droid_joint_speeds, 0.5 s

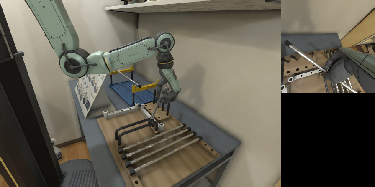R joints 2 11 101 -1 -99 22, 552 11 195, -36 23 -90, 83 -35 -43, 7, tips 19 43 148, 30 69 150, 8 69 150, -14 52 68. Torso joints 801. Base. Camera 365 -568 524, 13 88 -46, 99 -12 5

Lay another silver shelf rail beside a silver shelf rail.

[-0.52, 0.01, 0.03, -0.03, -0.03, 0.02, 1.00, 0.000, 0.000, 0.000, 0.000, 0.000, 0.000, 0.000, 0.000, 0.000, 0.000, 0.000, 0.000, 0.000, 0.000, 0.000, 0.000]
